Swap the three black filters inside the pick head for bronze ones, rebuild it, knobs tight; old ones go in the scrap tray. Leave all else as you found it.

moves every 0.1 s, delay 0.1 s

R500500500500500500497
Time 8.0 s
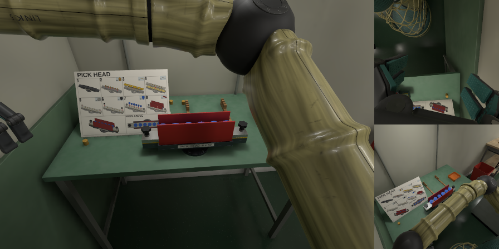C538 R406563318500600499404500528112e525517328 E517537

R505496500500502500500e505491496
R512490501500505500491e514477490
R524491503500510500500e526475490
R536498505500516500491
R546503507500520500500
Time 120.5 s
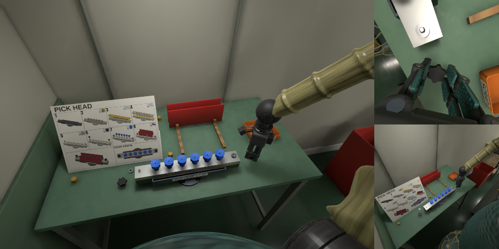C545 R571666369500600498547501588034e629511334 E478544

R499523499501500501500
R499512499
R500504499501500500517
hold
hold
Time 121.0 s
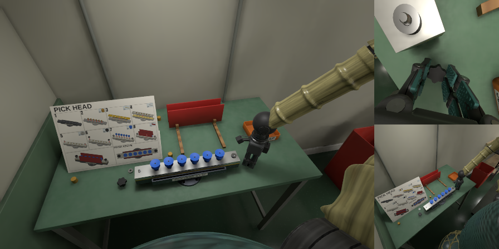C545 R571675369499600499547501588039e628516338 E478544

hold
hold
hold
R499486500
R499471500
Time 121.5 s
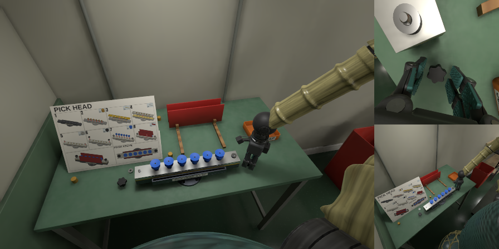C545 R571673369499600499547501588051e628514336 E478544

R499463499
R497462498499500500495
R488463499
R478468498500500499489
R466480497500500499500
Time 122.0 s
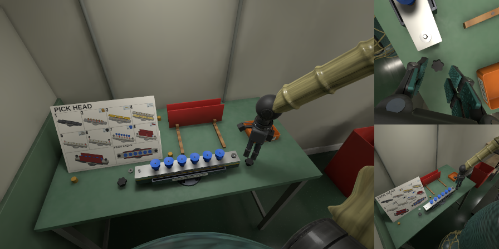C545 R565653369499600500547501588039e627502326 E478544

R460493496499500500497
R465506496
R476514497
R487518498
R496517499
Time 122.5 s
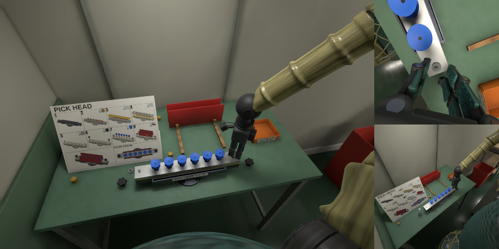C545 R550656367500600498547501588036e615502337 E478544

R499511500
R500505500
hold
hold
R499500499500500500464
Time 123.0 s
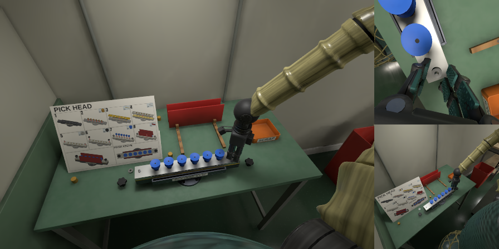C545 R550659367500600499547501588036e614504340 E478544

hold
R500500500
hold
hold
hold
R502486500
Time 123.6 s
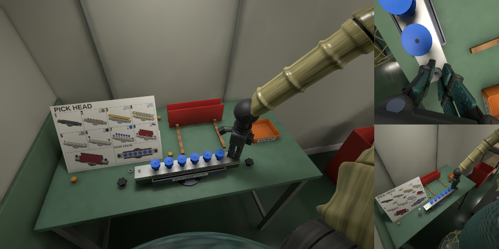C545 R550660367499600499547502588017e614504340 E478544

R507475501
R520482503
R531498505
R537512508
R540520509
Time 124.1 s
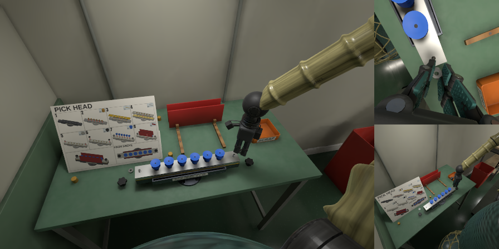C545 R560654369499600499547502588016e626504330 E478544

R541522508
R540522506
R539522507e498501504
R538522507e494500507
R530523506e504510506
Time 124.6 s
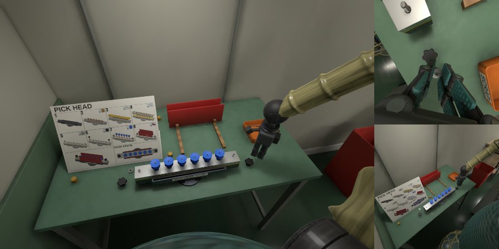C545 R582667374499600499547502588016e631509329 E478544

R522525503e507517508
R513523501e502515510
R503518500e500512510
R499510500e499507507
R499503500501500500519
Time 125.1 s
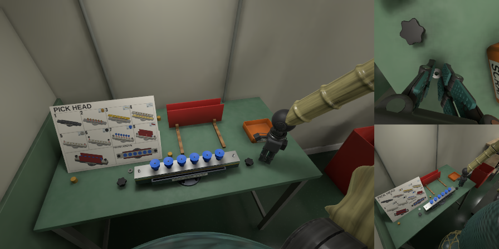C545 R590679375499600498547502588016e633517333 E478544

R499500499501500500500
hold
hold
hold
hold
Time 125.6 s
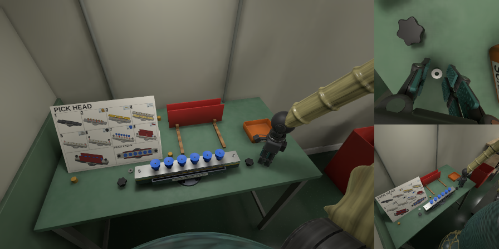C545 R591679375499600499547501588036e633517333 E478544

hold
R499499500
hold
R499499500
hold
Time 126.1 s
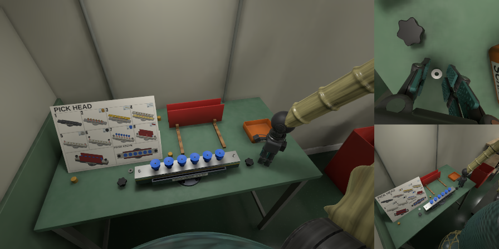C545 R590679375499600499547501588036e633517333 E478544

hold
hold
R499484500
R499468500
R499460498e489466481
R497458498e476458485
